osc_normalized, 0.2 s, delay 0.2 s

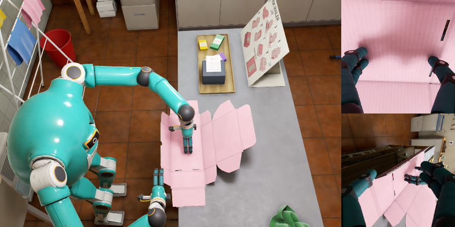R 451 -174 84, -3 82 -57, -2 56 82, 79, tips 0 -49 146, 12 48 146, -12 48 147. L 570 58 18, 0 -1 -100, -2 100 -1, 110, tips 0 64 145, 12 -63 146, -12 -63 146. Base. Camera 599 -673 1386, -7 54 -84, 100 2 -7

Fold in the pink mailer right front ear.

[0.062, 0.110, 0.009, 0.001, 0.000, 0.009, -0.27, 0.000, 0.000, 0.000, 0.000, 0.000, 0.000, 0.000, 0.000, 0.000, 0.000, 0.000, 0.000, 0.000, 0.000, 0.000, -0.74, 0.000, 0.000, 0.000, 0.000, 0.000, 0.000, 0.000, 0.000, 0.000, 0.000, 0.000, 0.000]
